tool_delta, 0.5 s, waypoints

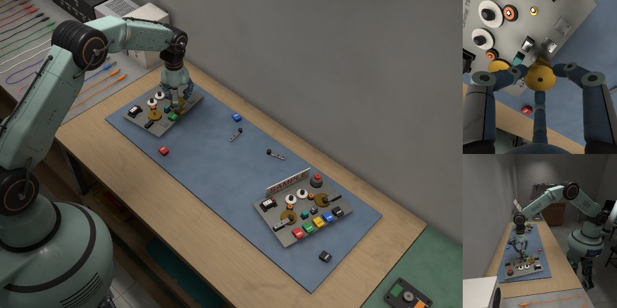R -164 1143 1183, 0 100 0, 87 0 -49, 42, tips 0 -28 146, 25 15 147, -25 15 146. Base. Camera 2085, 1 77 64, 100 -2 0

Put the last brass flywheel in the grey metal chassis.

R565451508500500584485t500512495i483491493m517490492 B500500500
